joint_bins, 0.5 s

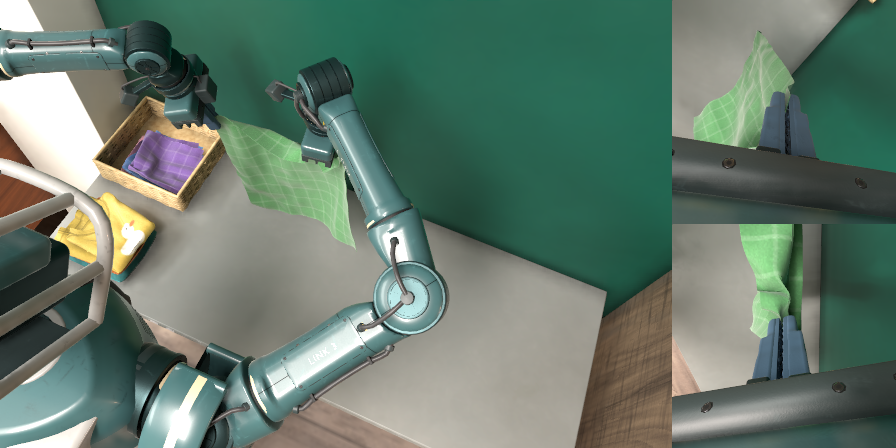R joints 123 40 -99 88 -72 95 -49, 502 -201 1151, 18 3 -98, 98 12 18, 2. L joints 123 21 -103 88 113 -74 -5, 501 20 1126, 25 -21 -95, 91 37 15, 2. Torso joints 371. Base. Camera -15 -396 1911, 46 15 -88, 39 -92 5

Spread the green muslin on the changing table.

123 133 134 134 123 125 83 0 135 121 130 113 135 100 113 0 128 128 128 128
